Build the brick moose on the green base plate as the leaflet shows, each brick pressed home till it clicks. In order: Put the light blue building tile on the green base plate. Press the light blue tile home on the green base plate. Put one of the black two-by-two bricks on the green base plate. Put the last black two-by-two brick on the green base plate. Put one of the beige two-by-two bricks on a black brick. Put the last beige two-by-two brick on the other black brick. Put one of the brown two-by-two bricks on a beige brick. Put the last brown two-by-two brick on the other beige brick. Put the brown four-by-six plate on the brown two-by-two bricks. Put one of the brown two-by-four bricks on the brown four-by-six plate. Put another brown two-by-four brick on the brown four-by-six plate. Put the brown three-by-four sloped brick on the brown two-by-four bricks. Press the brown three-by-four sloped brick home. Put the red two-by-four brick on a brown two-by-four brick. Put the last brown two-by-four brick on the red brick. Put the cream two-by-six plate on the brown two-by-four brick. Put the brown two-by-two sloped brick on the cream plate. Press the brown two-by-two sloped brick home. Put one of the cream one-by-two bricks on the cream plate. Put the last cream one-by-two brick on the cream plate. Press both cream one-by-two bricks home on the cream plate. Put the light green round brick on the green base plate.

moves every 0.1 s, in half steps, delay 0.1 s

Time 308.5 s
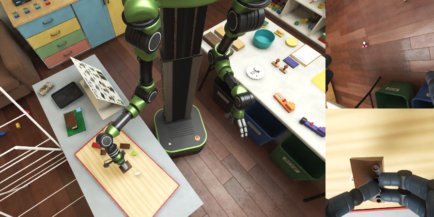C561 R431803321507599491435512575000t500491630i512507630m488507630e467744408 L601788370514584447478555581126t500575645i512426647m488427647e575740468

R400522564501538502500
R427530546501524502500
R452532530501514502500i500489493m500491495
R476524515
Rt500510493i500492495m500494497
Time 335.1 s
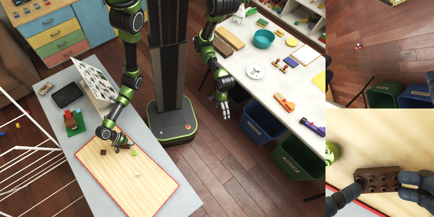C561 R425823355502600500400502506043t500470629i512530631m488530631e445743429 L581788398514584447479555581126t500575645i512426647m488427647e555740496

R472418515498494501500
R439408512492484506500
R405412505486476512500
R377428490477470521500
R361444481474468527500
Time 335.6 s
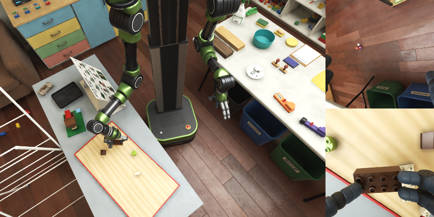C561 R414807356498600494400498496043t500470629i512530631m488530631e445743431 L581788398514584447479555581126t500575645i512426647m488427647e555740497

R352458481474460536500
R349466488480452543500
R349470505487440548500
R352470520497430549500
R359470536509422547500
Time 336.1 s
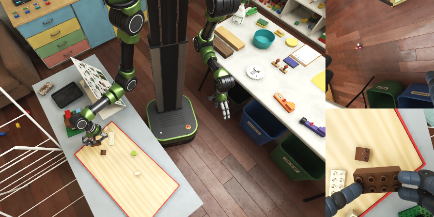C561 R382798353477594474411469466043t500470629i512530631m488530631e437741426 L580788398514584447479555581126t500575645i512426647m488427647e555740496

R371472550520416542500
R384474568529414534500
R399476583538414525500
R412476599546416514500
R427476614554420503500
